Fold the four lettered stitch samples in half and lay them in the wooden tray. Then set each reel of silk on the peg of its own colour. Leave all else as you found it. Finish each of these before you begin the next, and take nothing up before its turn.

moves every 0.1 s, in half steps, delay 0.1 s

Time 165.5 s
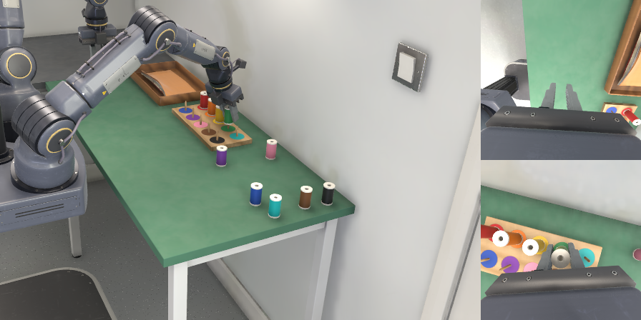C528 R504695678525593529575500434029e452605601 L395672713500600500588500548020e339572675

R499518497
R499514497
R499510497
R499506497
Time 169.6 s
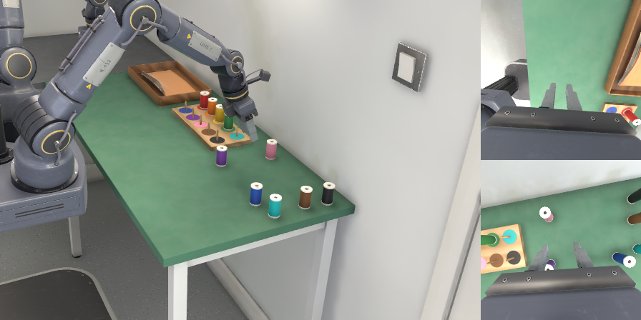C528 R517681619532593514539501408050e447584570 L395672713500600500588500548020e340572676

R523500404500518500500
R524500402499518502500
R521502405499518502500
R522504401499518502500
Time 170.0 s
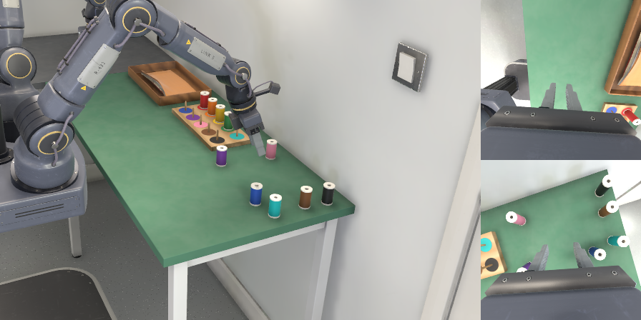C528 R523681599534594510527501404050e447582562 L395672713500600500588500548020e340572676

R523504404498518499500
R523504404498518499500
R521508409500516500500
R522512412500516500500
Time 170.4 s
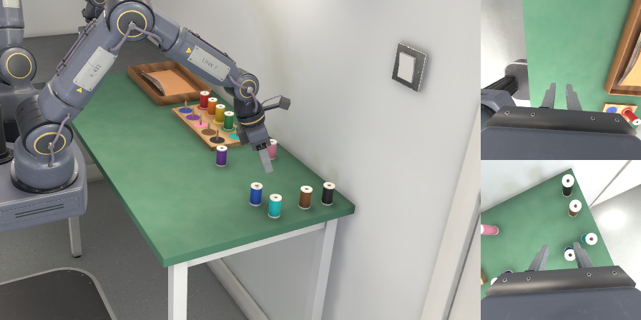C528 R528683580534594505514500401050e447583555 L395672713500600500588500548020e340572676

R522520412500516500500
R518538432500512500500
R514558454
R513570479500502500500
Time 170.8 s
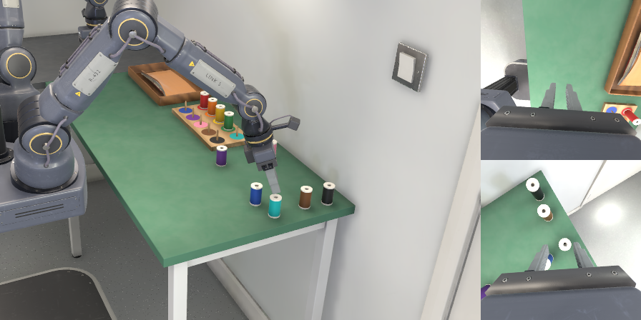C528 R532689565534594502505501400050e450585550 L395672713500600500588500548020e340572676

R511568494
R510556502
R509540504
R506522502
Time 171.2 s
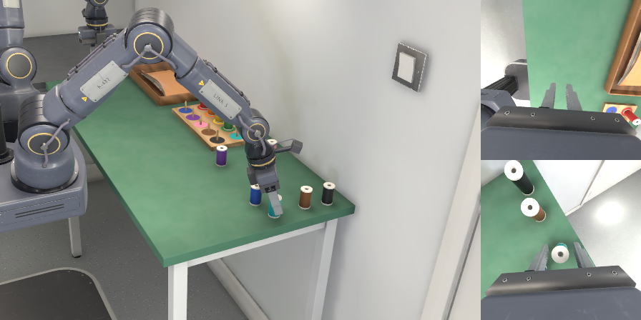C528 R535702563534594502504501400050e458592551 L395672713500600500588500548020e340572676

R501508503
hold
hold
R498498499500500500474
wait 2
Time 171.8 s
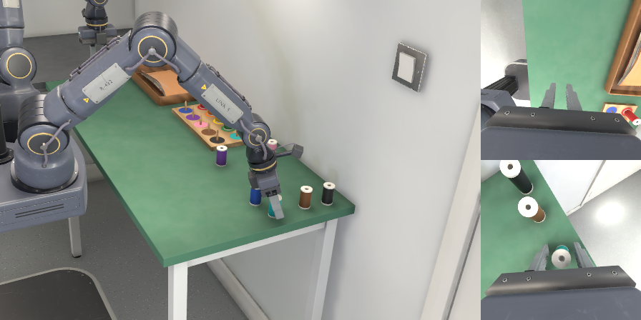C528 R535704564534594502504500400050e460594552 L395672713500600500588500548020e340572676

hold
hold
hold
hold
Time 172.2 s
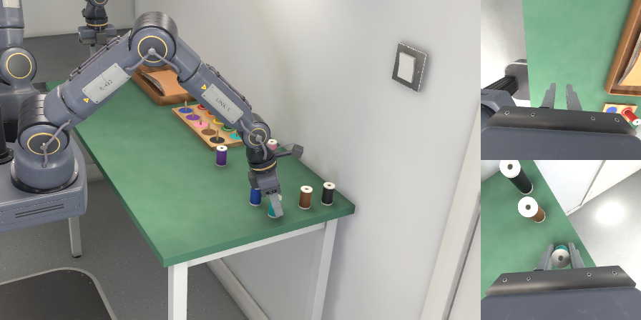C528 R535704564534594502504500400028e460594552 L395672713500600500588500548020e340572676

R498498499500500500495
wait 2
R498484499
R498466499
R497446501
R498436506e474474490
R496430516500498500500
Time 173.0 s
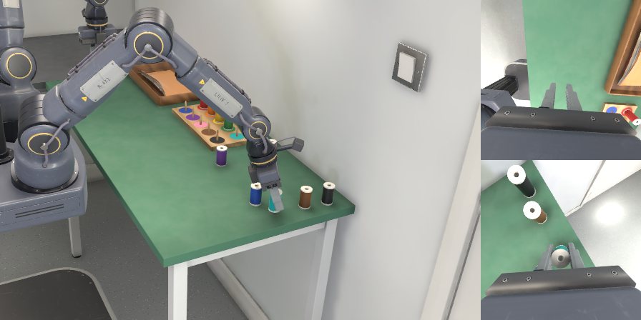C528 R535698564534594502504500400028e457592551 L395672713500600500588500548020e340572676

R493434528500494500500
R490446541500490500500
R486462551500490500500
R485478559500488500500
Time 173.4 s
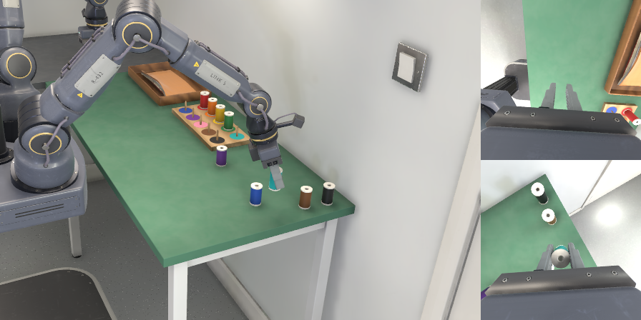C528 R534685569534594503508500400028e451586551 L395672713500600500588500548020e340571676

R485488561500488500500
R483492564500486500500
R482494568500486500500
R482494572500486500500
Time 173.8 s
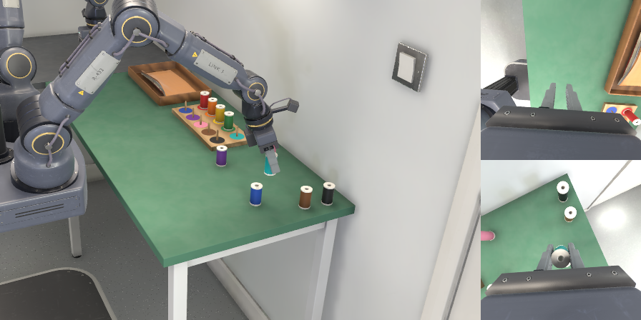C528 R531682581534594506517500401028e450585554 L395672713500600500588500548020e340572676

R482496572500486500500
R482496572500484500500
R481494576500484500500
R481496574500484500500
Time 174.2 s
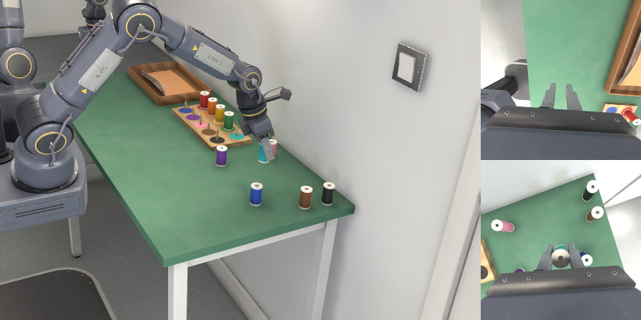C528 R528682596533594509527500404028e450585560 L395672713500600500588500548020e340571676

R481496574500484500500
R482498572502486501500
R481498574502486501500
R481498574501486498500
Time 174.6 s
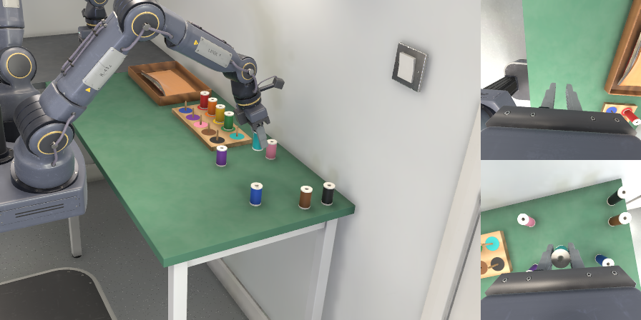C528 R524681611531594513537500407028e450586566 L395672713500600500588500548020e340571676

R480498572501484498500
R479500574500484500500
R481500574500484500500
R481500576500484500500
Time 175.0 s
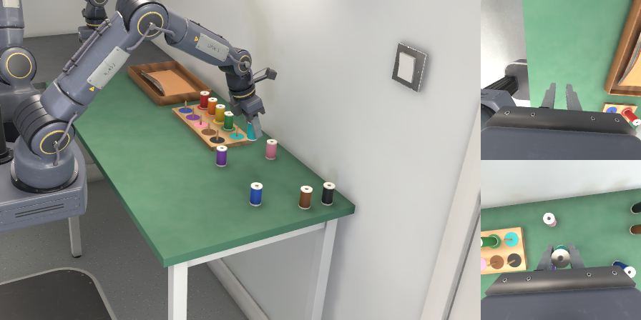C528 R520681627530594516547500412028e451587572 L395672713500600500588500548020e340571676

R482498572500484500500
R483498571502486501500
R481500570503486499500
R482502568501486498500
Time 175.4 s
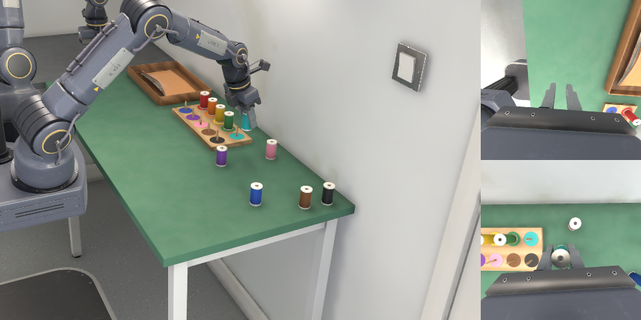C528 R516681642528594519556500417028e452591580 L395672713500600500588500548020e340571676

R483502564500486500500
R485502561500488500500
R487506555500488500500
R488520547501490498500
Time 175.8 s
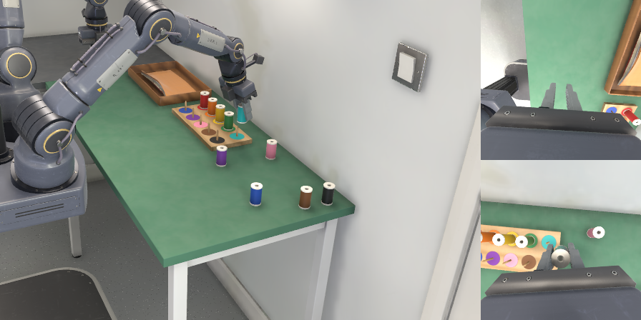C528 R513682656526594522564500423028e453595587 L395672713500600500588500548020e339571676

R490534537502492501500
R493534523
R496524516500496500500
R497512507
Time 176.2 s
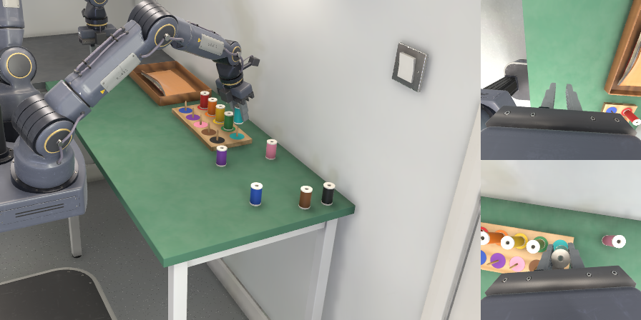C528 R511688664525594524568501427028e454600593 L395672713500600500588500548020e339571676

hold
hold
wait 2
R500500496
R500502496
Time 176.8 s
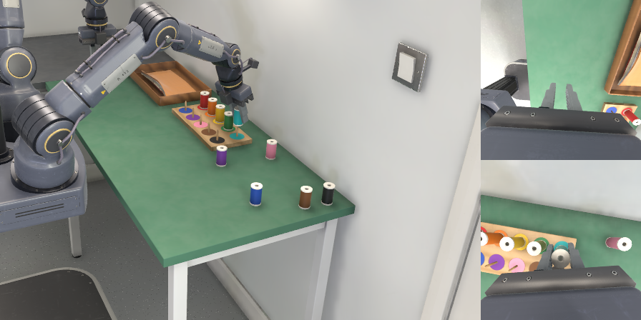C528 R511690665525594523569500427028e454601594 L395672713500600500588500548020e339571676

R500506496
R497508497
R497510497
R499510497
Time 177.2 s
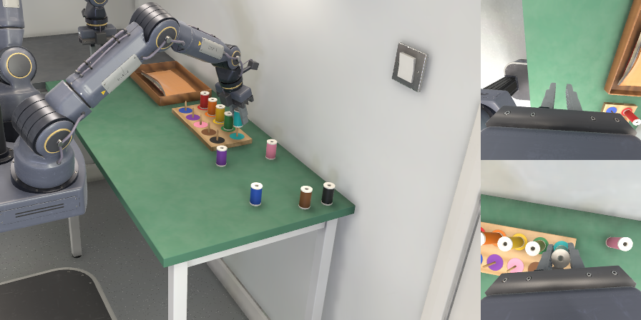C528 R511691665525594523569500427028e455601594 L395672713500600500588500548020e339571676

R499512497
R499516497
R499520497
R499520497
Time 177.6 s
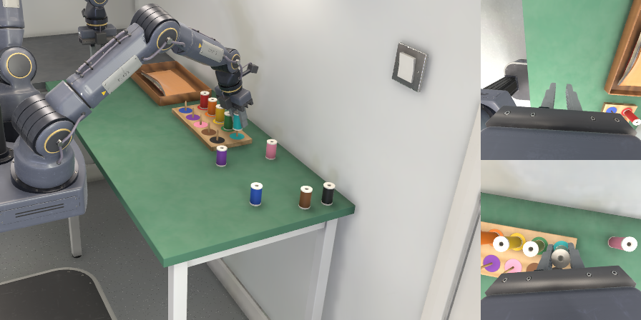C528 R511694665525594523569500427028e455602595 L395672713500600500588500548020e340571676

R501518498
R500518500
R498514499
R499510497
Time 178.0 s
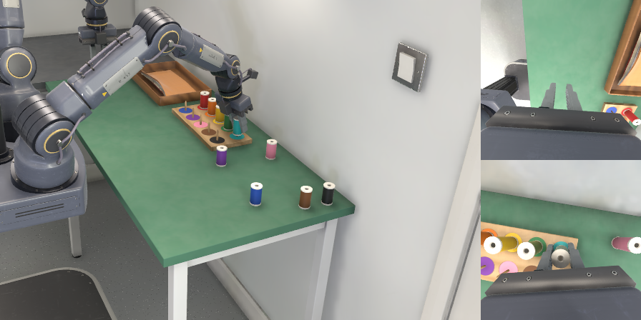C528 R511698665525594523569500427028e456604596 L395672713500600500588500548020e339571676

R499504497
R499504497
hold
hold
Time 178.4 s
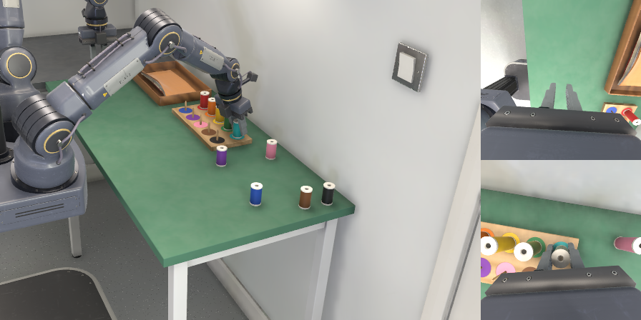C528 R511700665525594523569500427028e456605596 L395672713500600500588500548020e339571676

R499500497500500500513
hold
hold
hold
R500498500
